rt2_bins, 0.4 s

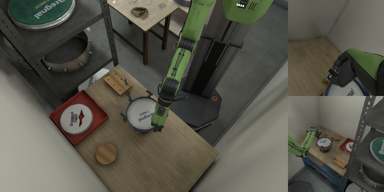R 604 -185 173, 7 -2 -100, 100 -6 7, 22, tips 15 28 124, 23 64 125, 6 65 125, -10 40 63. Base. Camera 931 -146 1116, -43 -16 -89, -36 93 0

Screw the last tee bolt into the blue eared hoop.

0 119 113 156 133 143 107 196 128 128 128 128 128 128 128 128 128 128 128 128 128 128 128
